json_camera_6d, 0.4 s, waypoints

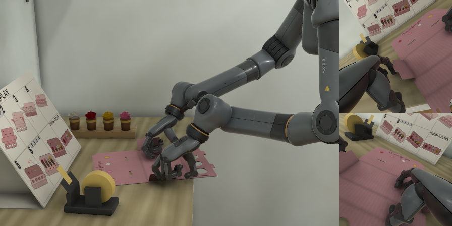R -23 141 1612, 13 99 -3, -98 12 -16, 28, tips 18 16 108, 27 76 108, 6 44 75, -13 41 66. L 18 184 1410, 6 95 31, 98 -11 16, 29, tips 17 -15 108, 27 -77 109, 6 -44 75, -13 -40 67. Base. Camera 618, -1 -95 -30
{"right": {"position": [-0.023, 0.141, 1.612], "rotation": [0.154, -0.047, -0.987, -0.980, 0.124, -0.159], "gripper": 0.028, "thumb": [0.018, 0.016, 0.108], "index": [0.027, 0.076, 0.108], "middle": [0.006, 0.044, 0.075], "ring": [-0.013, 0.041, 0.066]}, "left": {"position": [0.018, 0.184, 1.410], "rotation": [-0.189, -0.292, 0.938, 0.980, -0.110, 0.163], "gripper": 0.029, "thumb": [0.017, -0.015, 0.108], "index": [0.027, -0.077, 0.109], "middle": [0.006, -0.044, 0.075], "ring": [-0.013, -0.040, 0.067]}, "base": [0.000, 0.000, 0.000]}

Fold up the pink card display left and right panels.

{"right": {"position": [-0.021, 0.148, 1.616], "rotation": [0.149, -0.043, -0.988, -0.979, 0.138, -0.153], "gripper": 0.032, "thumb": [0.017, 0.015, 0.108], "index": [0.028, 0.083, 0.112], "middle": [0.006, 0.044, 0.075], "ring": [-0.013, 0.041, 0.067]}, "left": {"position": [0.012, 0.164, 1.427], "rotation": [-0.189, -0.328, 0.925, 0.981, -0.114, 0.160], "gripper": 0.028, "thumb": [0.017, -0.016, 0.108], "index": [0.027, -0.076, 0.108], "middle": [0.006, -0.045, 0.075], "ring": [-0.013, -0.040, 0.067]}, "base": [0.000, 0.000, 0.000]}
